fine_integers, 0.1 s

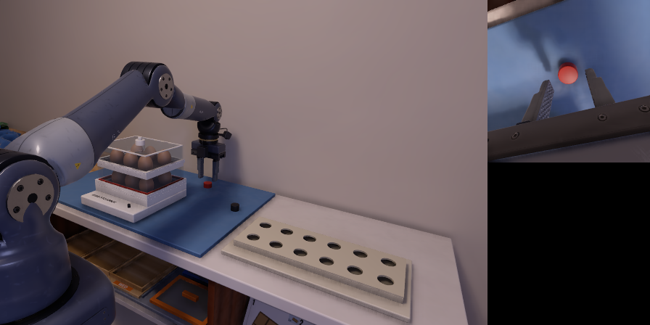R 717 103 53, 0 0 -100, 1 -100 0, 48. Base. Camera -139 -481 426, 85 44 -29, 48 -88 6
71692,10285,5280,31378,88,-27,4800,0,0,0

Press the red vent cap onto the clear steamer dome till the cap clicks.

71793,10349,3381,31382,88,-7,4800,0,7,0
